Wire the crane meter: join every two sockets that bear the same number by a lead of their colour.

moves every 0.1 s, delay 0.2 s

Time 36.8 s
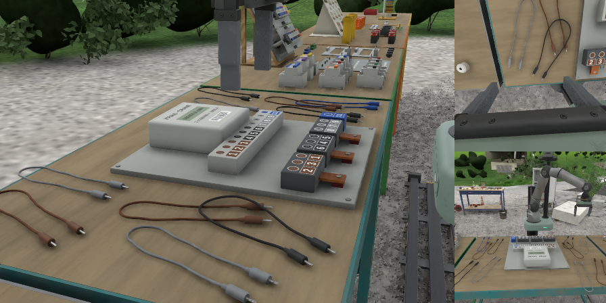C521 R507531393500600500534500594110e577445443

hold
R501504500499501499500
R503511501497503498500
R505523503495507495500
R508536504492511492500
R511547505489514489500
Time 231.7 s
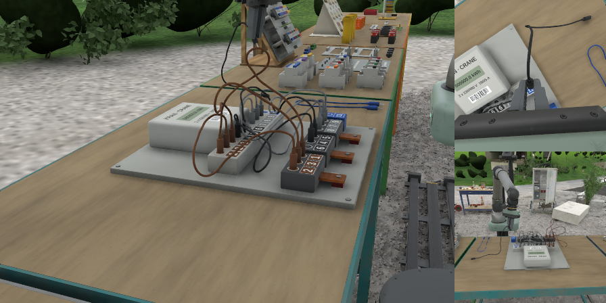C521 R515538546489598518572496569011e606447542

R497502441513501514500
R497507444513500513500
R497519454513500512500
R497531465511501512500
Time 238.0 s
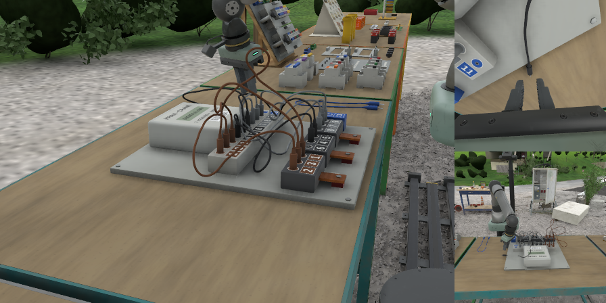C521 R513577557522595520432501573021e578473555

R500501500
hold
hold
R502504501502500498500
R504509503505500495496
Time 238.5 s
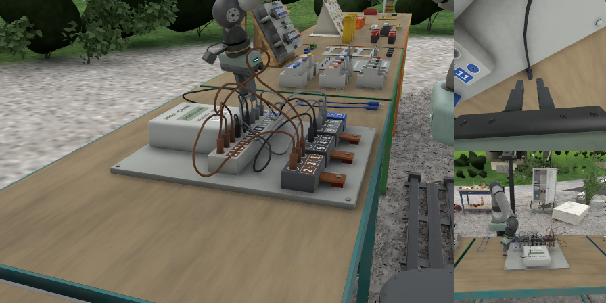C521 R513579557522595520432500573021e576475555

R506515505508500491500
R508519505509500489500
R506520504508500491500
R504516503505500495500
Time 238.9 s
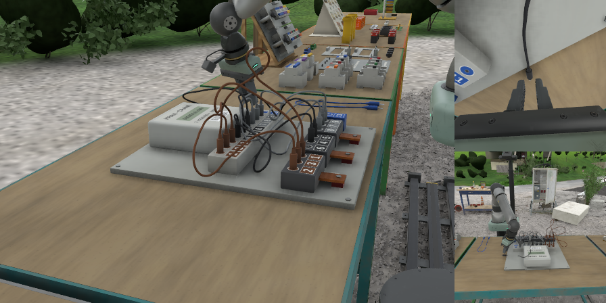C521 R515583558529592527432500574017e573479553

R503510502503500498500
R501505501501500499500
hold
R500501500500500500483
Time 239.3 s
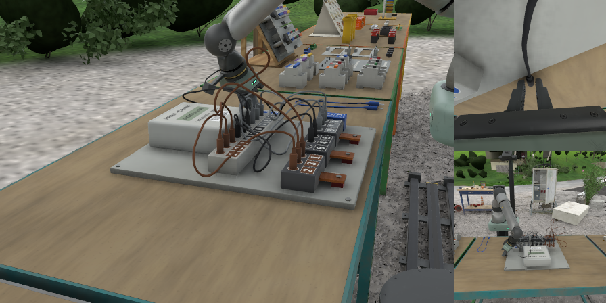C521 R517590560537586534432500574017e568487549

R500500500
hold
hold
R500499500
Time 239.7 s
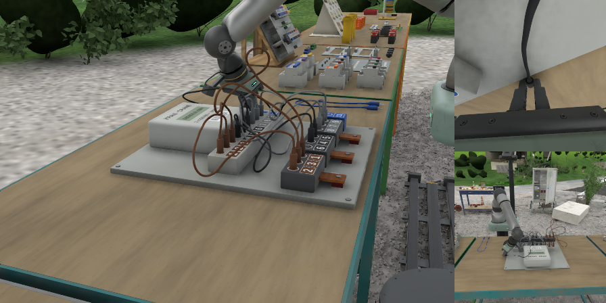C521 R517590560537586535432500574011e568487549

R500496500
R500490500
R500480500
R500470500500501501500
R500457500501501501500
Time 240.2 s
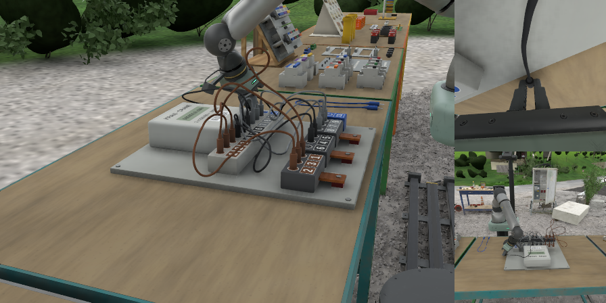C521 R517588560537586535432500574011e569486549

R500447500501501502500
R500443499502503504500
R500444499504506506500
R500446493506509510500
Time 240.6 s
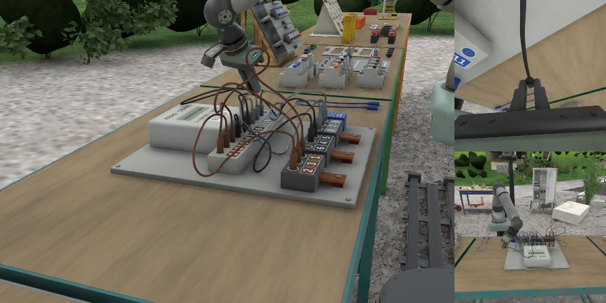C521 R517570559536587535433498574011e575476549

R502449486508512514500
R506459475509514517500
R508473465509516519500
R510484454509517521500
